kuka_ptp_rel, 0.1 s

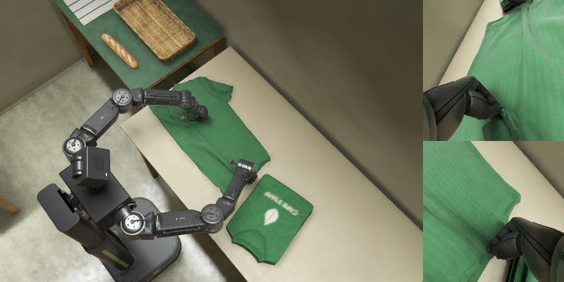R joints 84 39 -102 64 88 -65 27, 601 -274 34, -45 0 -89, 89 0 -45, 0, tips 9 37 104, 15 37 103, 3 44 106, -10 38 102, -24 40 92. L joints 83 23 -102 58 97 -49 -11, 641 109 34, -15 15 -98, -69 69 21, 0, tips 11 -33 105, 14 -43 105, 2 -39 106, -10 -38 103, -23 -40 92. Torso joints 689. Base. Camera 118 -734 2030, 23 33 -92, 77 -64 -4

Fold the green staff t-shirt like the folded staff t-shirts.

L: GRIP(0.5)
